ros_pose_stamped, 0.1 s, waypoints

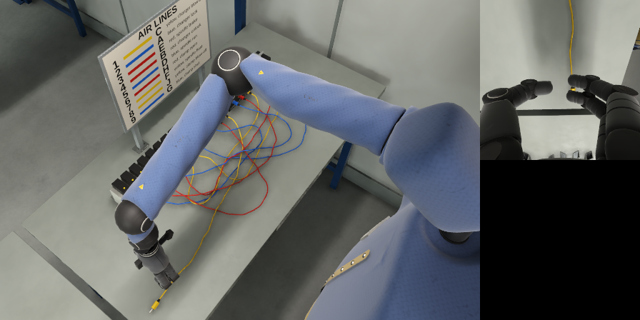R 610 229 945, 1 3 -100, -100 5 -1, 23, tips 0 -24 159, 15 22 160, -15 22 160. Base. Camera 125 410 2230, 36 -42 -83, -76 -65 0
pose: {position: {x: 0.6104, y: 0.2286, z: 0.9445}, orientation: {x: -0.691, y: 0.723, z: 0.006, w: 0.013}}
gripper: {position: 0.0235}
thumb: {thumb_x: 0.0000, thumb_y: -0.0238, thumb_z: 0.1586}
index: {index_x: 0.0152, index_y: 0.0219, index_z: 0.1601}
middle: {middle_x: -0.0152, middle_y: 0.0223, middle_z: 0.1601}
base: {forward: 0.0000, left: 0.0000, turn_left: 0.000}

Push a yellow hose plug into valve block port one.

pose: {position: {x: 0.5816, y: 0.2554, z: 0.9335}, orientation: {x: -0.742, y: 0.670, z: 0.004, w: 0.003}}
gripper: {position: 0.0240}
thumb: {thumb_x: 0.0000, thumb_y: -0.0237, thumb_z: 0.1586}
index: {index_x: 0.0152, index_y: 0.0221, index_z: 0.1598}
middle: {middle_x: -0.0152, middle_y: 0.0218, middle_z: 0.1599}
base: {forward: -0.0003, left: 0.0000, turn_left: 0.000}
